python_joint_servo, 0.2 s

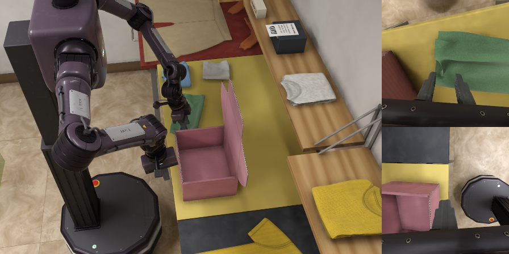R joints -9 98 -27 133 -48 -24 27, 301 -336 202, 17 0 -99, -98 -10 -17, 0. L joints 43 24 -87 85 -47 -47 112, 414 27 42, 25 -7 -97, 28 96 0, 33. Torso joints 908. Base. Camera 282 -1168 1397, 8 66 -75, 99 -14 -1
right.servo_j([-0.164, 1.704, -0.479, 2.320, -0.834, -0.415, 0.478])
right.gripper.move(0.000)
left.servo_j([0.758, 0.421, -1.526, 1.485, -0.824, -0.819, 1.958])
left.gripper.move(0.033)
torso.move(0.908)
base.move(0.000, 0.000, 0.000)

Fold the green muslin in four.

right.servo_j([-0.164, 1.705, -0.480, 2.319, -0.833, -0.415, 0.478])
left.servo_j([0.759, 0.424, -1.519, 1.490, -0.835, -0.820, 1.961])
